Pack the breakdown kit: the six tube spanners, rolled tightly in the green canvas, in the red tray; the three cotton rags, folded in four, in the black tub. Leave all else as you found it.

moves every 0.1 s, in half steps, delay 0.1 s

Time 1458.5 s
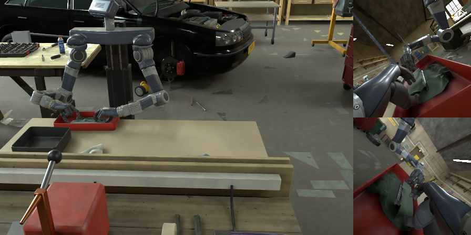C525 R347725709544587479589454499051t515514624i524580626m506580625r490540566l479539559e313717787 L387728707440580504580560495032t515477624i523430625m506429625r490460566l479461560e474716767

hold
hold
hold
hold
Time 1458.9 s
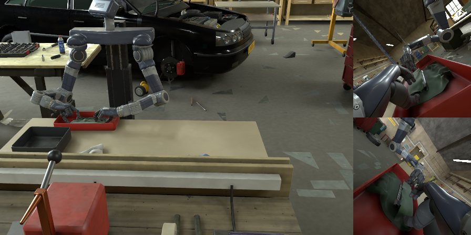C525 R347725709544587479589454499051t515514624i524580626m506580625r490540566l479539559e313717787 L387728707440580504580560495032t515477624i523430625m506429625r490460566l479461560e474716767

hold
hold
hold
hold
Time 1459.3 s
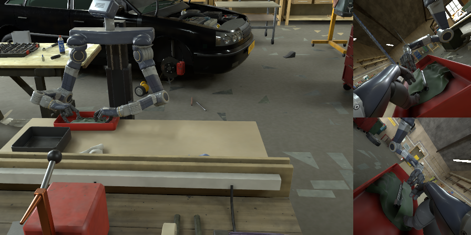C525 R347725709544587479589454499051t515514624i524580626m506580625r490540566l479539559e313717787 L387728707440580504580560495032t515477624i523430625m506429625r490460566l479461560e474716767

hold
hold
hold
hold
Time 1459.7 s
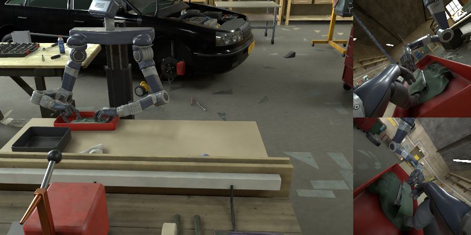C525 R347725709544587479589454499051t515514624i524580626m506580625r490540566l479539559e313717787 L387728707440580504580560495032t515477624i523430625m506429625r490460566l479461560e474716767

hold
hold
hold
hold
